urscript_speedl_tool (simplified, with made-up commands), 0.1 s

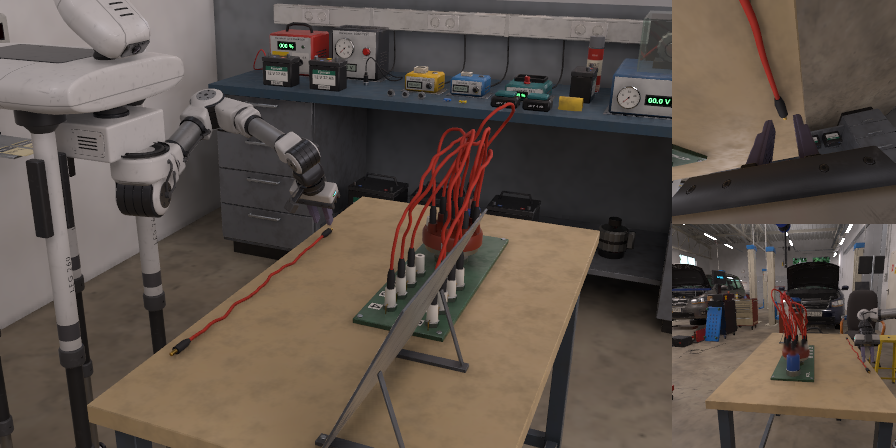R -32 692 1875, 20 86 47, -91 -1 42, 27. Base. Camera 1566, 0 35 94, 100 0 0

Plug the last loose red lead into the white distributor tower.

speedl(in_tool([0.016, -0.006, 0.077, -0.04, 0.04, -0.03]), a=5)
rq_move(194)
set_base([0.000, 0.000, 0.00])
